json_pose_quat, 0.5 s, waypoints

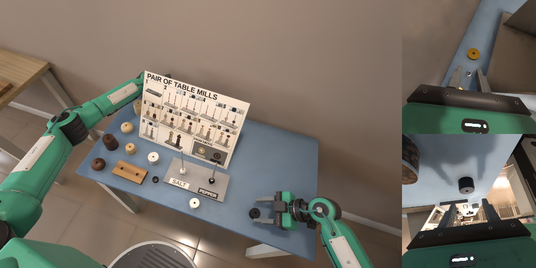R 493 -244 66, -18 69 -70, -97 -26 0, 60. L 812 256 17, 25 -73 -64, -95 -33 1, 32. Base. Camera 242 -109 806, 50 21 -84, 45 -89 4
{"right": {"position": [0.493, -0.244, 0.066], "rotation": [0.235, -0.732, 0.562, 0.304], "gripper": 0.060}, "left": {"position": [0.812, 0.256, 0.017], "rotation": [0.249, 0.738, -0.525, 0.343], "gripper": 0.032}, "base": [0.000, 0.000, 0.000]}

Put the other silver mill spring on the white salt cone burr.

{"left": {"position": [0.812, 0.256, 0.015], "gripper": 0.000}}
